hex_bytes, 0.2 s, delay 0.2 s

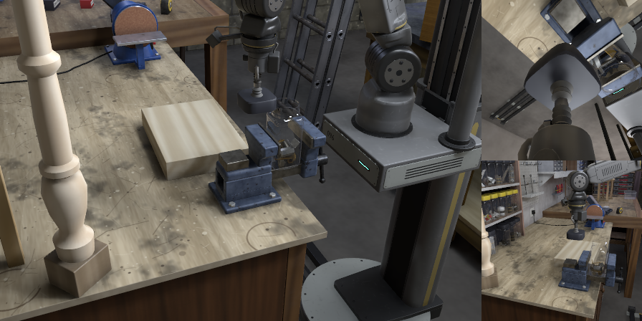R 39 449 975, 0 100 0, 10 0 100, 0. Camera 722, 1 53 85, 100 -2 0

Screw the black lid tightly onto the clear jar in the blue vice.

7F98027FC800800800FFF
